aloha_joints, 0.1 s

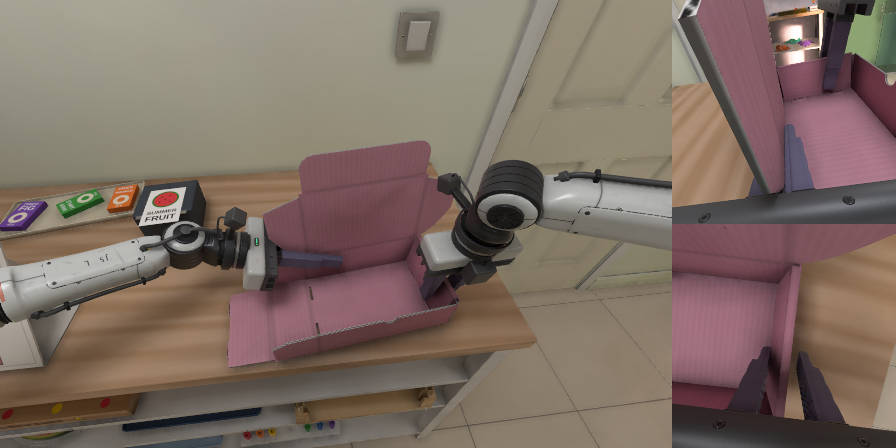R joints 87 40 -98 108 77 -75 -126, 468 -144 38, 16 5 -99, 29 -96 0, 33. L joints 52 50 -77 95 -44 27 -80, 509 47 52, 28 -89 -36, -96 -29 -1, 3. Torso joints 391. Base. Head 6 45. Camera 151 8 503, 71 7 -70, 10 -99 0
[0.911, 0.879, -1.342, 1.657, -0.772, 0.478, -1.397, 0.03, 1.523, 0.696, -1.715, 1.888, 1.338, -1.315, -2.201, 0.26, 0.391, 0.000, 0.000, 0.000, 0.100, 0.781]

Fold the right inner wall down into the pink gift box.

[0.936, 0.886, -1.359, 1.647, -0.791, 0.504, -1.385, 0.00, 1.505, 0.679, -1.728, 1.881, 1.309, -1.313, -2.182, 0.24, 0.391, 0.000, 0.000, 0.000, 0.100, 0.781]
